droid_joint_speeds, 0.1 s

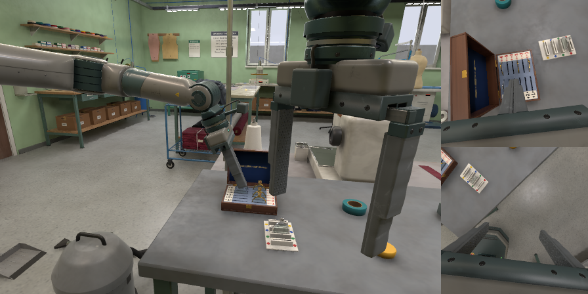R joints 93 42 -83 89 -88 98 -133, 666 -282 206, 0 0 -100, 0 -100 0, 128. L joints 82 23 -92 71 -100 59 -168, 808 88 58, 32 -25 -91, -61 -79 0, 0. Torso joints 743. Camera 431 -465 364, 47 84 -29, 87 -48 1

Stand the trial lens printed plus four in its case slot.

[0.00, 0.00, 0.00, 0.00, 0.00, 0.00, 0.00, 0.00, 0.00, -0.01, -0.02, 0.04, -0.05, 0.00, 0.15, 0.89, 0.000]
